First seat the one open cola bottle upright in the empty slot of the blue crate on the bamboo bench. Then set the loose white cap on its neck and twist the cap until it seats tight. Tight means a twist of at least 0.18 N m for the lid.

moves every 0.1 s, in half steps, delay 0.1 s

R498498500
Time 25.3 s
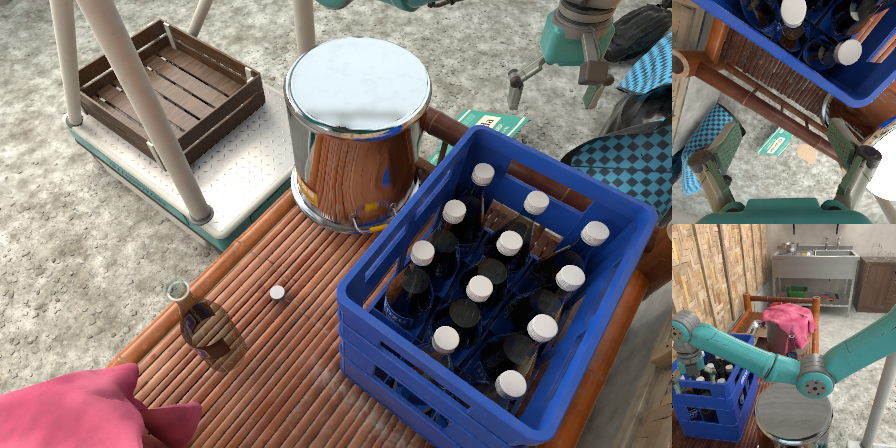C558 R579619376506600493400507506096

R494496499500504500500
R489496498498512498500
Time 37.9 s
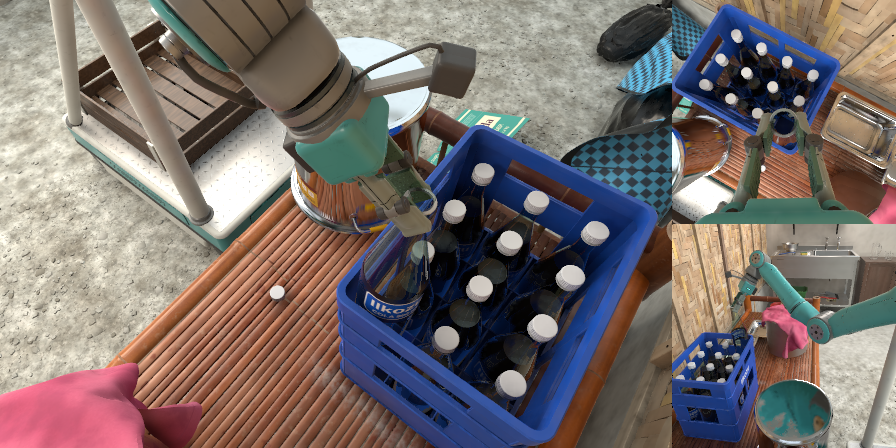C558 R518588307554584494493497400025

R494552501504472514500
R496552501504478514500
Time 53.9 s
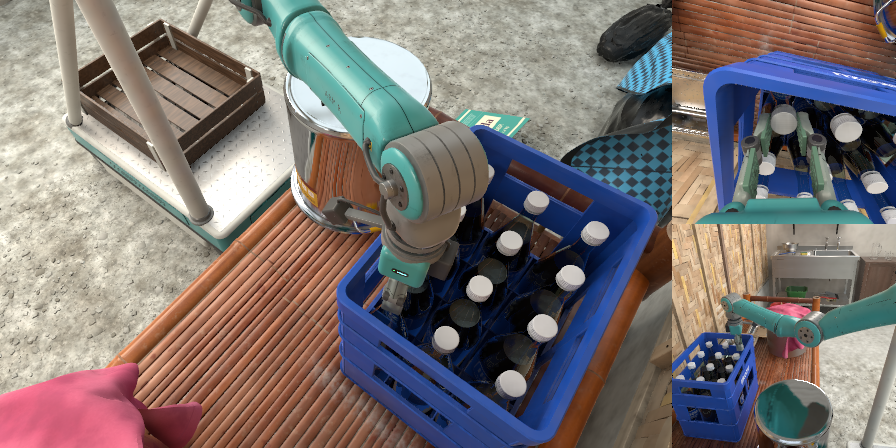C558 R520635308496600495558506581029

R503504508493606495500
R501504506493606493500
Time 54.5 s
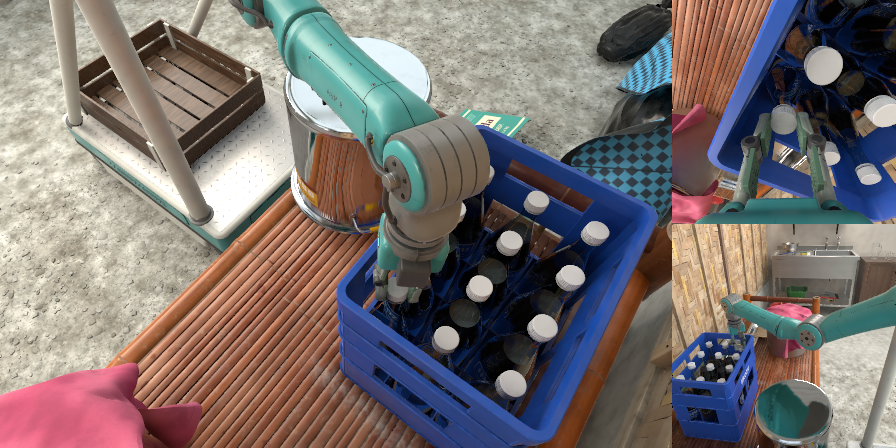C558 R520635309495600494597503475029

R501504508495606493500
R504504510495606493500
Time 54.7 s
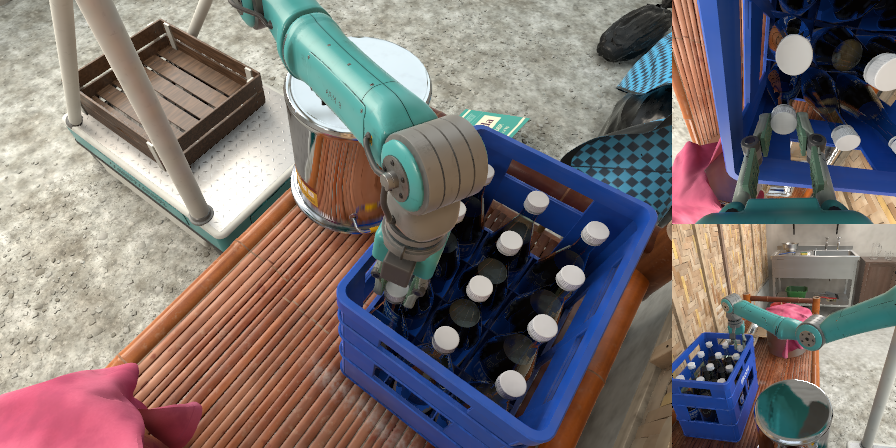C558 R519635309495600493580500439029

R504504512495606493500
R506504513497606492500
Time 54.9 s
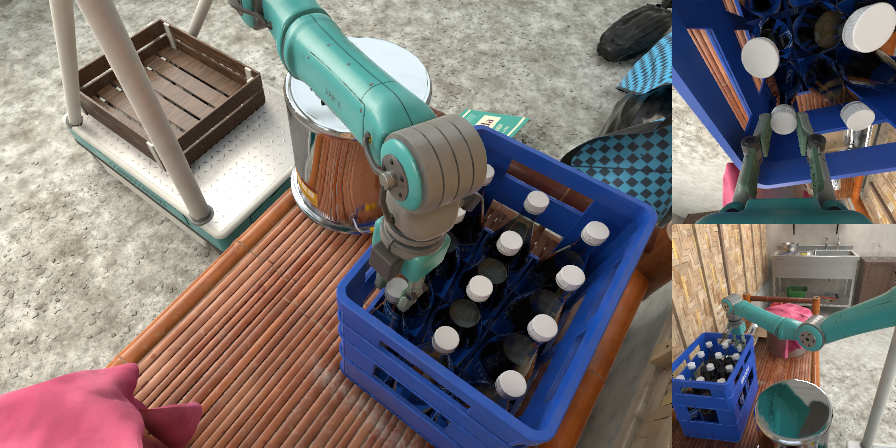C558 R519635309495600493550497413029

R506504515497606492500
R506504513495608493500
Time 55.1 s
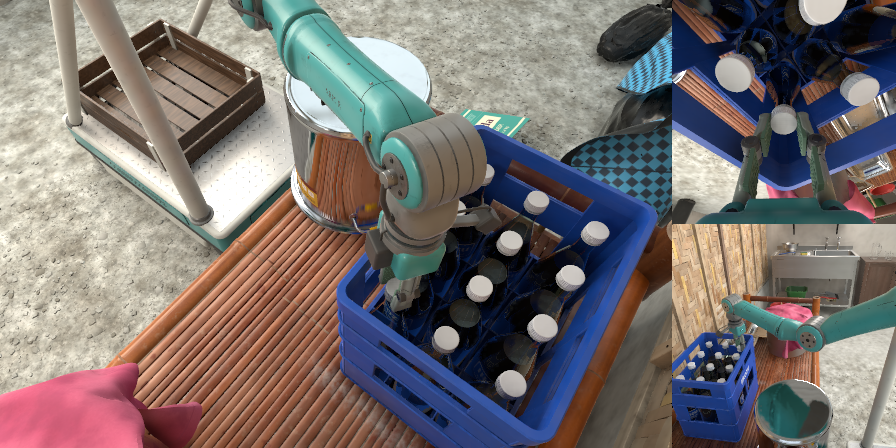C558 R519636310495600493513494401029

R506504511495604493500
R503504508497586492500
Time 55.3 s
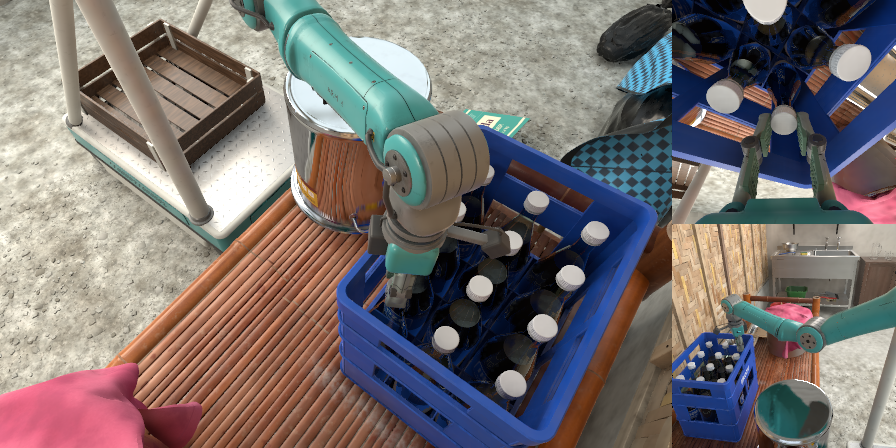C558 R520636310494600493473492404030

R505504507499562494500
R503504508499534496500
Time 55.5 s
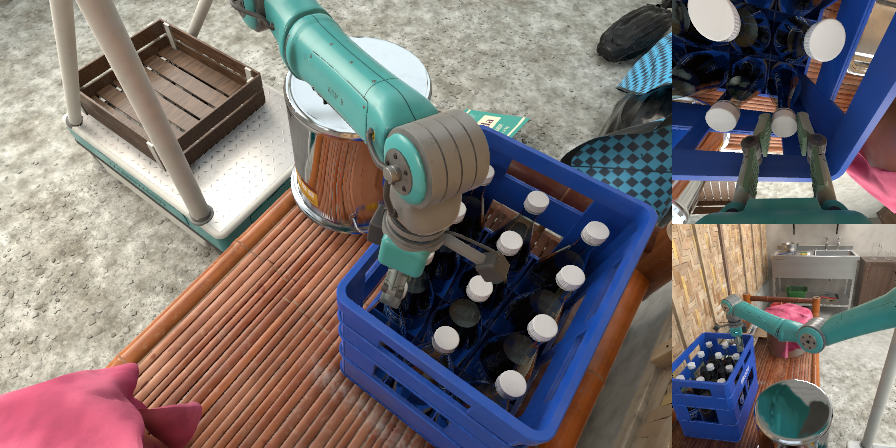C558 R520636310495600493447491415030

R504504510500514498500
hold
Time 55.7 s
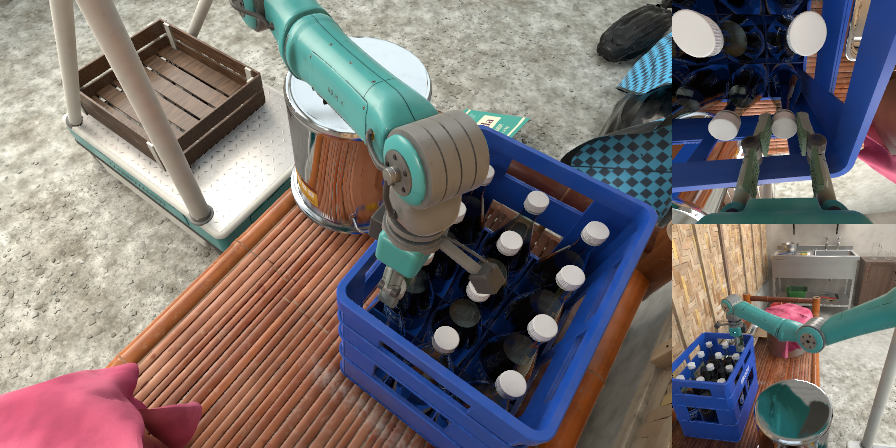C558 R520636310495600493440491420029

hold
R500502502504502497500
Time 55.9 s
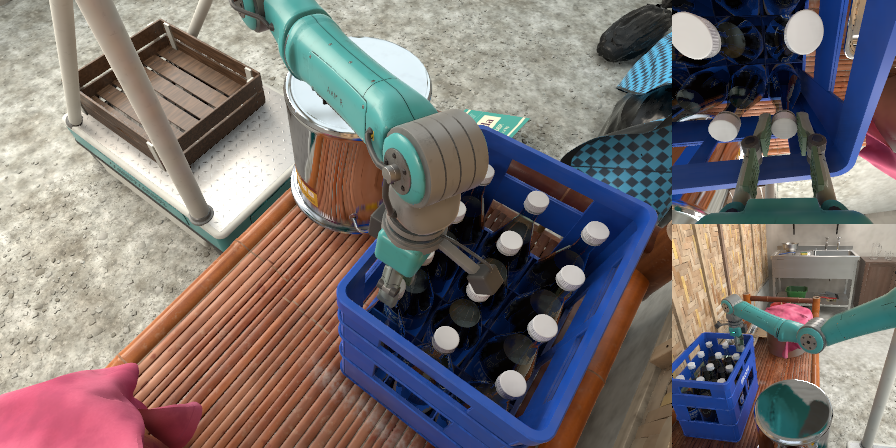C558 R520636310495600493440491421029

R495502497505502495500
R486502488507502495500
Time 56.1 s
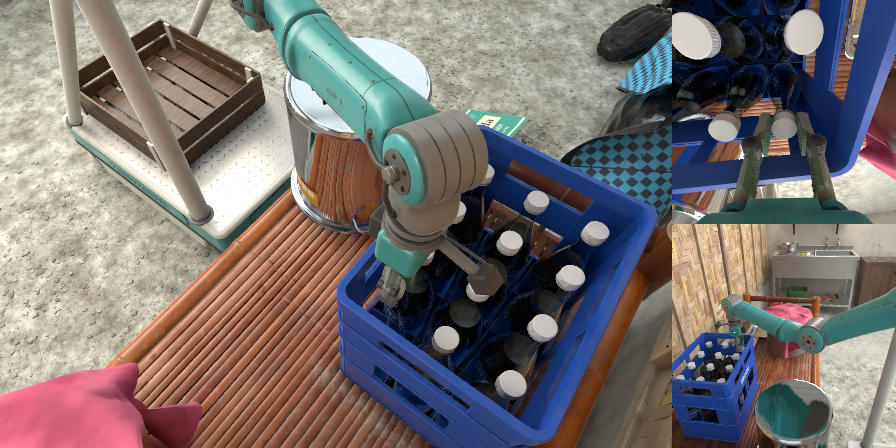C558 R520636310495600494439492421029

R481500481509500492500
R481500483509500492500
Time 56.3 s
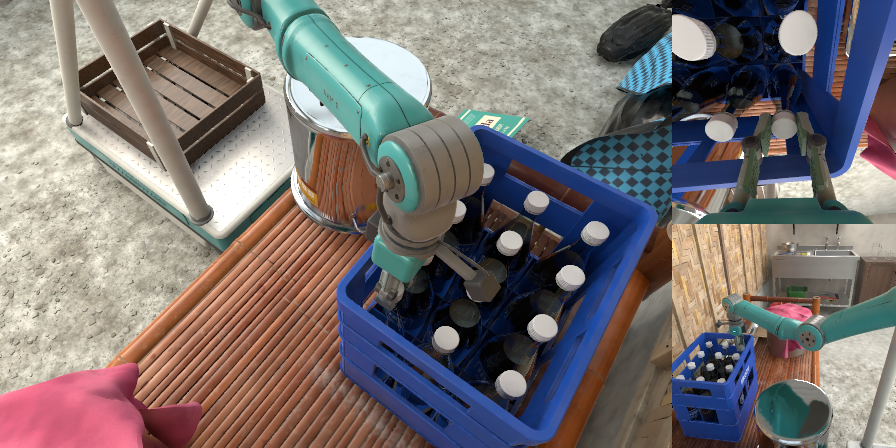C558 R518636307498600497439496421029

R486498488505500495510
R493498495504500497507
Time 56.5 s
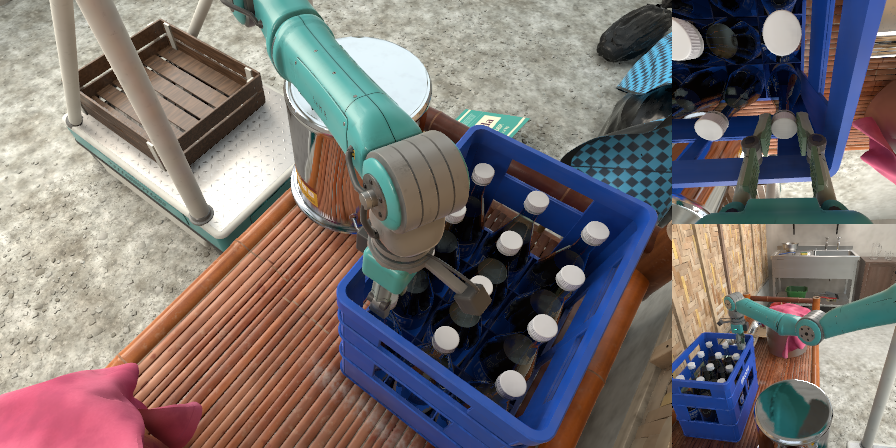C558 R516636306499600499439499421029

hold
hold
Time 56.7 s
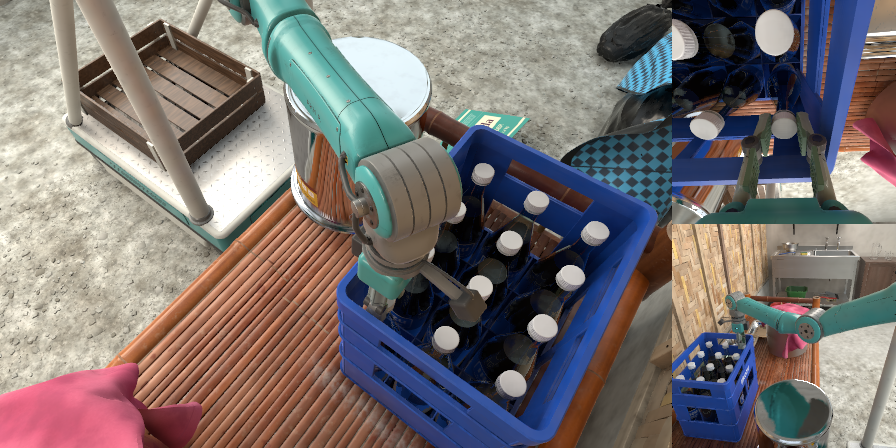C558 R516636306500600500439500421037

R500494502
R500488502498500500500
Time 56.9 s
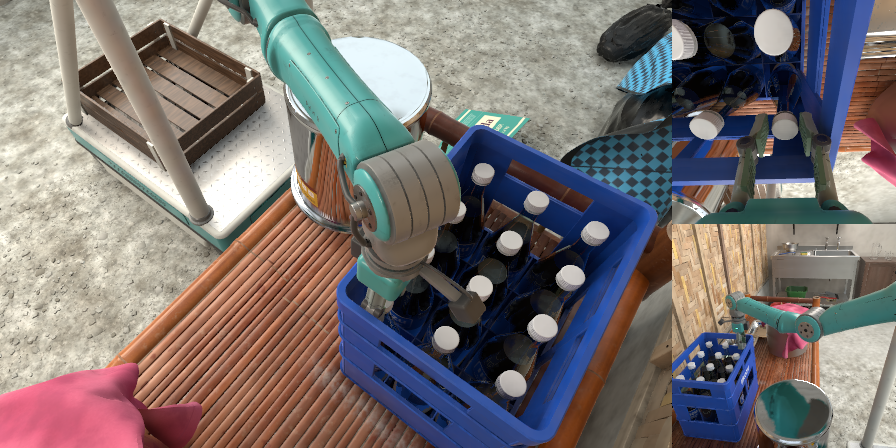C558 R516636305500600500439500421036

R502480502
R504466501496500499500
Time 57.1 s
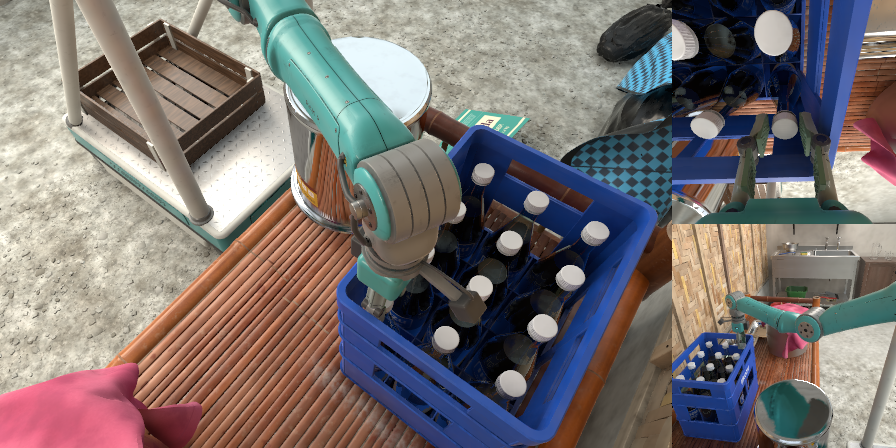C558 R516635305500600499439499421036

R507450503491500495500
R505440505489500494503
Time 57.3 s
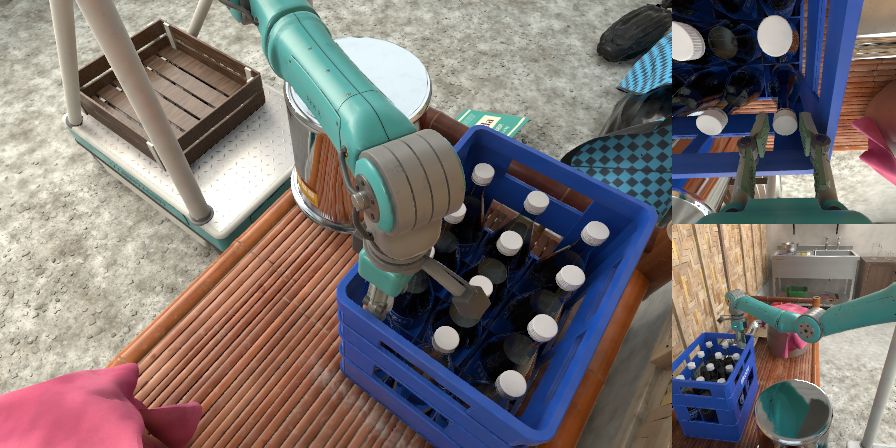C558 R517631305501600497439498421036

R503436508487500494508
R498438512480500491500
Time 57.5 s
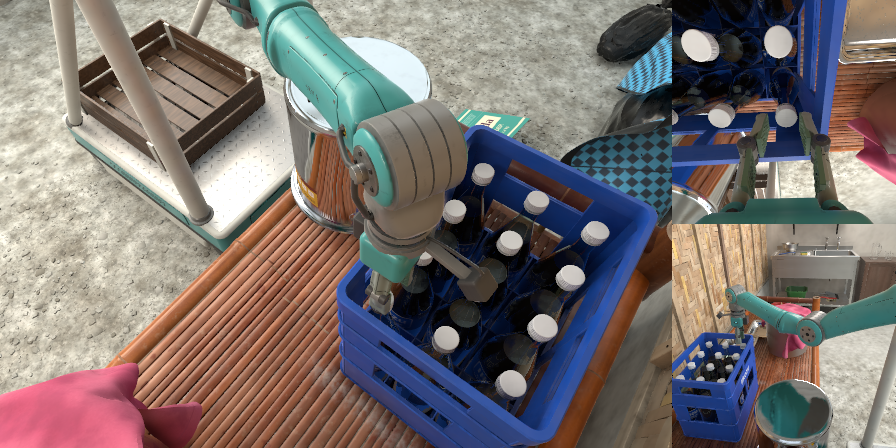C558 R517624306504600492439496421036

R493444517476500490517
R487452522472500488500
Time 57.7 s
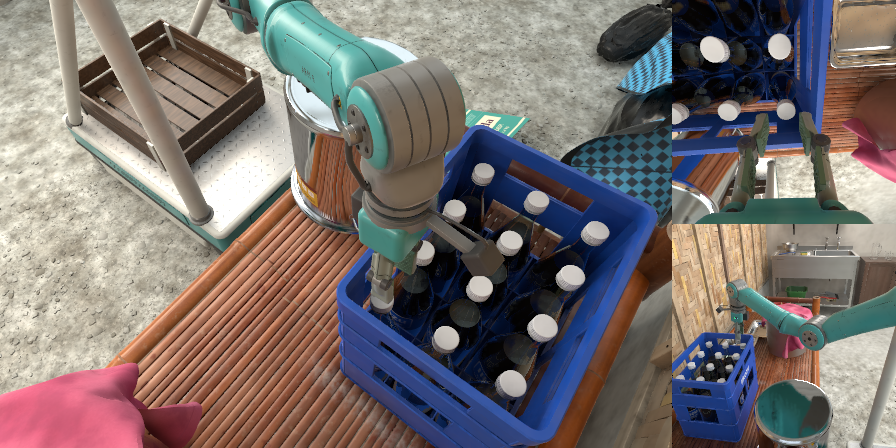C558 R517617307507598484439492421041

R484456525470500487515
R482458525469500485500
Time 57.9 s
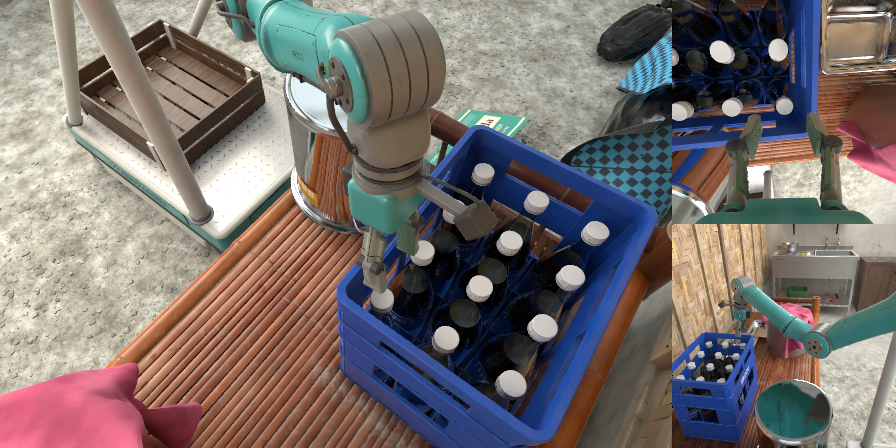C558 R515612310512596473438486423056

R482458525469500485507
R481462523472500488500
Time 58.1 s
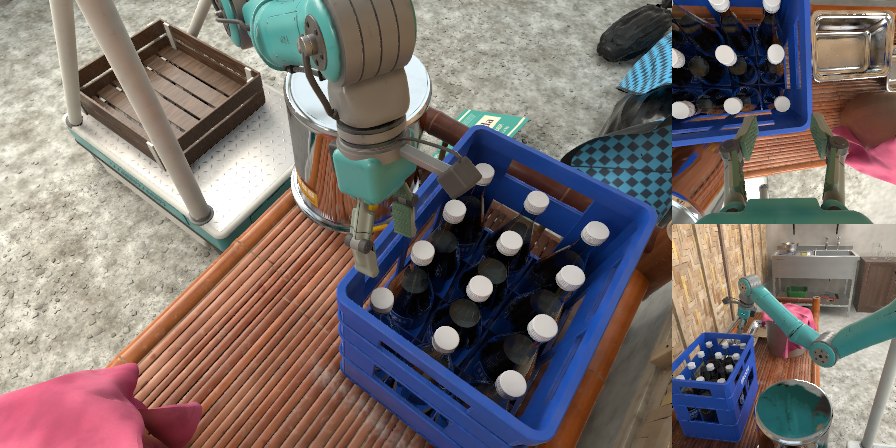C558 R513608312517591462437481425064

R485468519476500490500
R490476514483500493500
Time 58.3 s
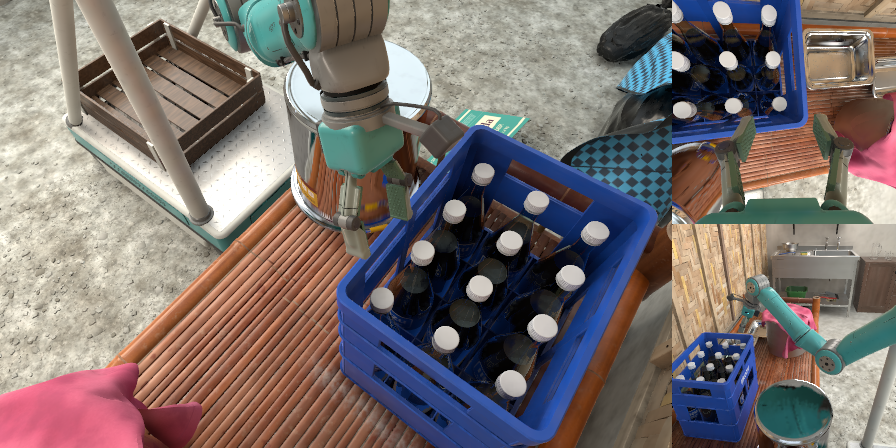C558 R512604315521586453436476427068

R493484509489500496500
hold
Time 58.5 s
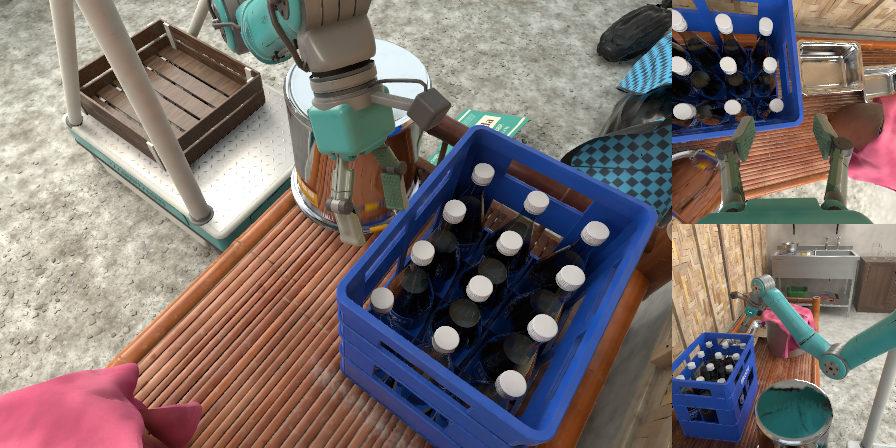C558 R511602316523583449436473428068

R498496502500500498503
R498498502500500500503
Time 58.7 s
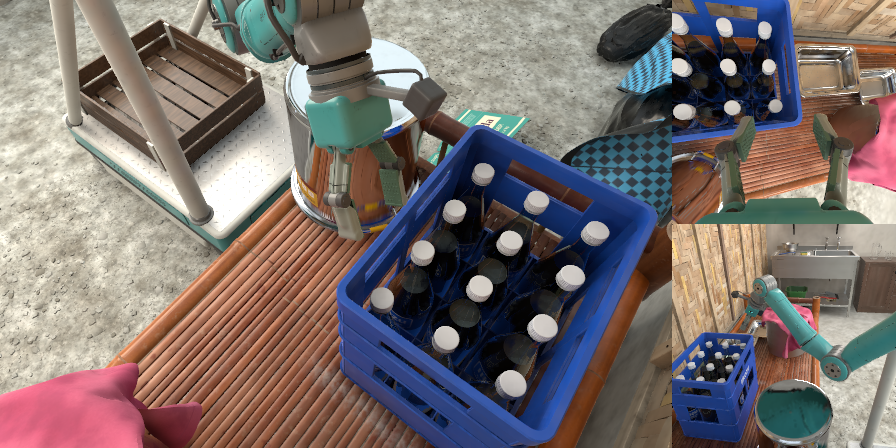C558 R511602316524582448435473429068

R498498500500500500503
R498498500500500500503
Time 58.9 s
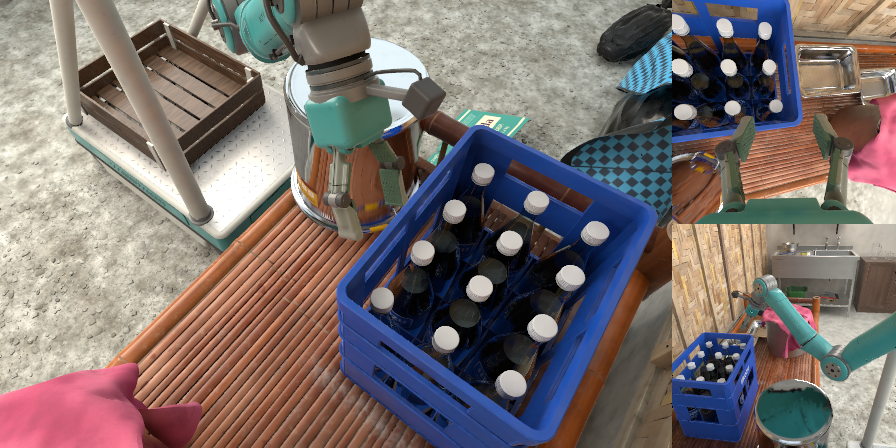C558 R511602316524582448435473429068

hold
hold
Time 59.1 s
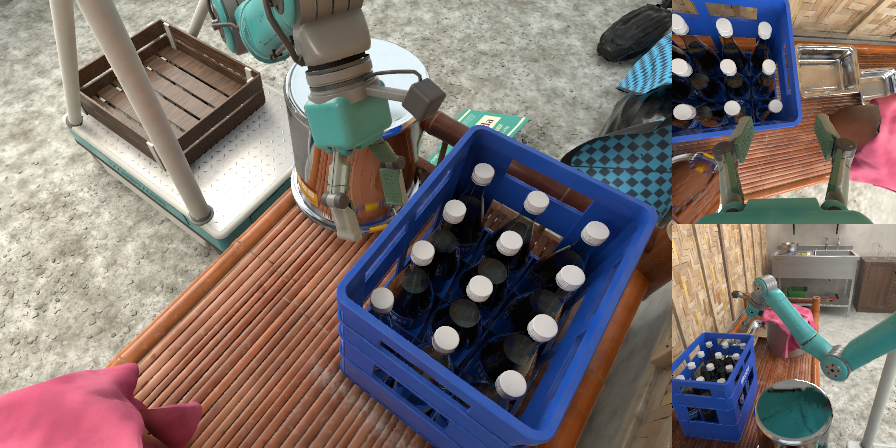C558 R510602316524582448435473429071

hold
hold
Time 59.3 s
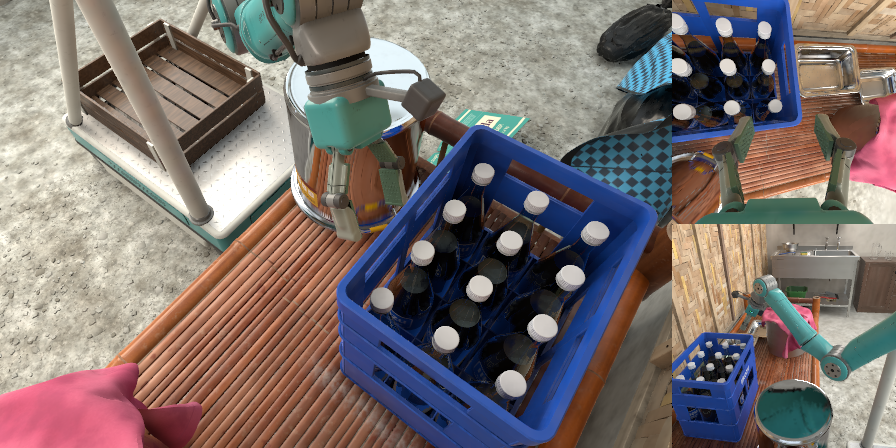C558 R510602316524582448435473429071

hold
hold
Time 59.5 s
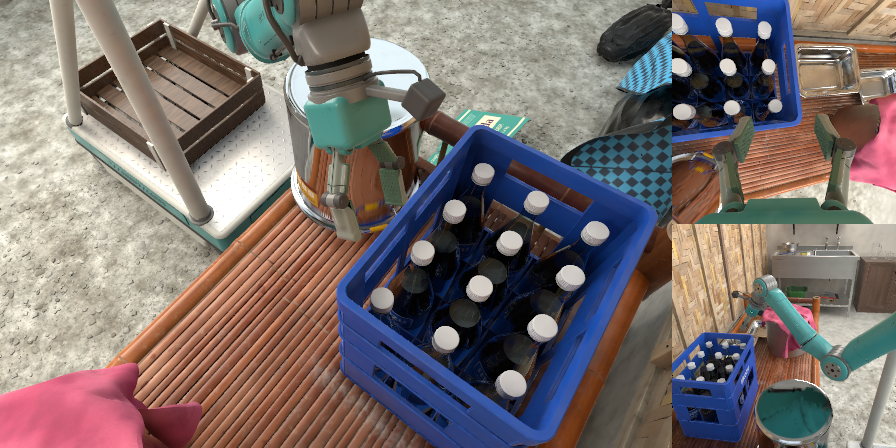C558 R510602316524582448435473429071

hold
hold
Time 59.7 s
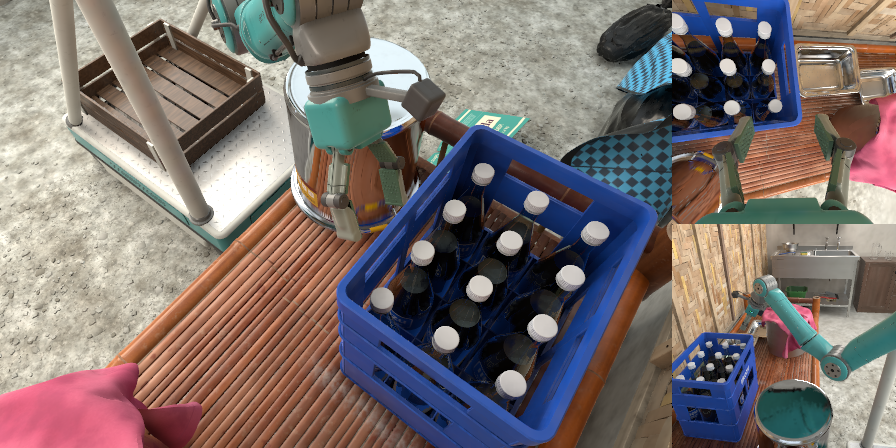C558 R510602316524582448435473429071

hold
hold
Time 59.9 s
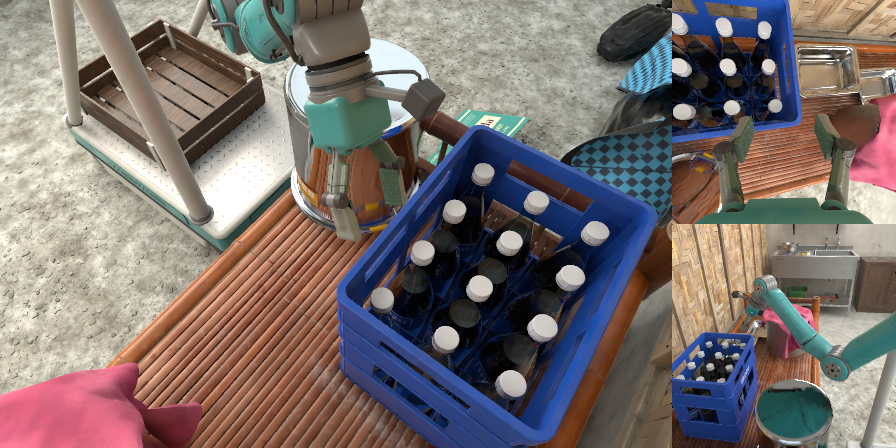C558 R510602316524582448435473429071

done
